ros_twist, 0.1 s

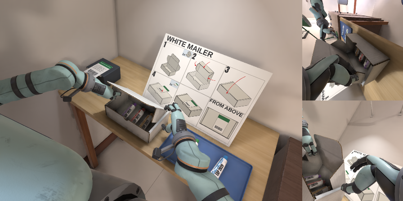R 444 -113 908, 50 56 -66, 74 13 66, 46, tips 13 10 104, 18 68 105, 4 69 105. L 480 116 885, 72 6 -69, -1 100 7, 0, tips 11 -33 103, 16 -43 104, 2 -46 104. Base. Camera 38 -202 1384, 67 24 -70, 40 -91 7

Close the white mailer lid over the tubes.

right_twist: {linear: {x: 0.038, y: 0.011, z: 0.003}, angular: {x: 0.44, y: 0.13, z: -0.14}}
right_gripper: {position: 0.046}
right_thumb: {thumb_x: 0.000, thumb_y: 0.000, thumb_z: 0.000}
right_index: {index_x: 0.000, index_y: 0.000, index_z: 0.000}
right_middle: {middle_x: 0.000, middle_y: 0.000, middle_z: 0.000}
left_twist: {linear: {x: 0.000, y: 0.000, z: 0.000}, angular: {x: 0.00, y: 0.00, z: 0.00}}
left_gripper: {position: 0.000}
left_thumb: {thumb_x: 0.000, thumb_y: 0.000, thumb_z: 0.000}
left_index: {index_x: 0.000, index_y: 0.000, index_z: 0.000}
left_middle: {middle_x: 0.000, middle_y: 0.000, middle_z: 0.000}
cmd_vel: {linear: {x: 0.000, y: 0.000}, angular: {z: 0.00}}
